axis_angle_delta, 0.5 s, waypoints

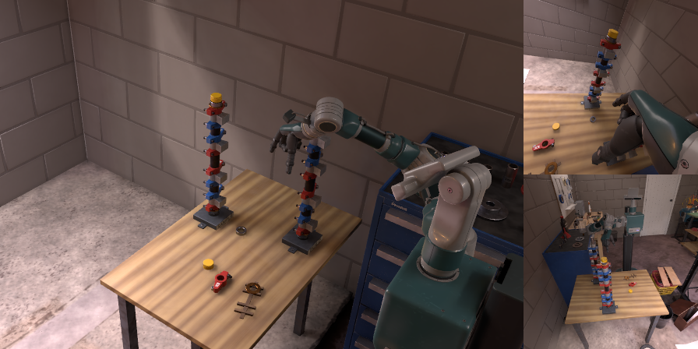R 582 -292 382, 16 24 -96, 84 -54 0, 66, tips 15 -9 124, 15 102 124, 6 43 74, -10 40 66, -21 39 60. Base. Camera -70 888 1248, 42 -71 -57, -83 -55 6

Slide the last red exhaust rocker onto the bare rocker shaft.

position: 3.8 10.4 -16.2; rotation: -0.14 0.16 -0.98 23.4; gripper: 6.7; thumb: 0.0 0.0 0.0; index: 0.0 0.0 0.1; middle: 0.0 0.0 0.0; ring: 0.0 0.0 0.0; little: -0.1 0.0 0.0
base: 0.0 0.0 0.0
